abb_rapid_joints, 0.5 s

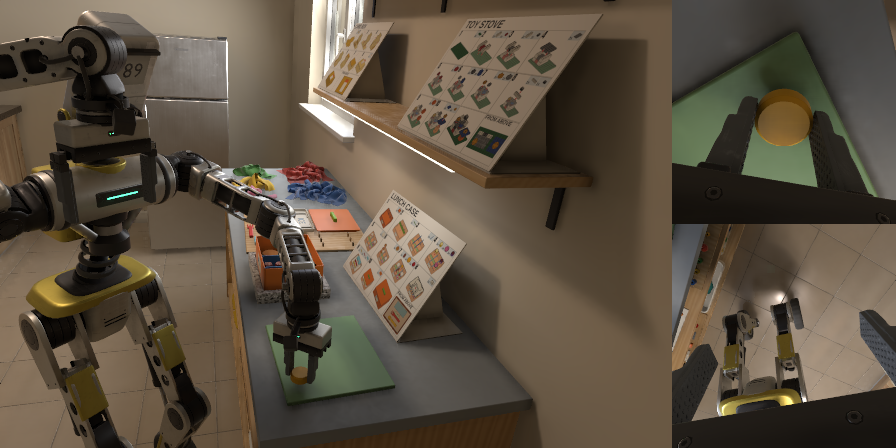R joints 153 27 -129 75 141 -103 34, 422 -198 452, 0 0 -100, 0 -100 0, 110. L joints 76 10 -81 52 -105 87 -39, 569 82 45, 0 0 -100, -99 -17 0, 41. Torso joints 390. Base. Camera 1041 -544 697, -51 78 -37, 82 57 7
T_ROB_R: MoveAbsJ [152.6,27.1,-128.9,74.8,141.1,-103.3,34.4], vmax, fine, tool0;
T_ROB_R: g_MoveTo 110.0;
T_ROB_L: MoveAbsJ [76.1,10.1,-80.8,51.6,-105.1,86.7,-39.3], vmax, fine, tool0;
T_ROB_L: g_MoveTo 40.7;
Set_torso [389.9];
Set_base [0.0,0.0,0.0];

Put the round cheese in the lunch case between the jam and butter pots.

T_ROB_L: MoveAbsJ [75.9,35.3,-78.4,86.5,-101.8,92.7,-30.3], vmax, fine, tool0;
T_ROB_L: g_MoveTo 38.8;
Set_base [-0.1,0.0,0.0];
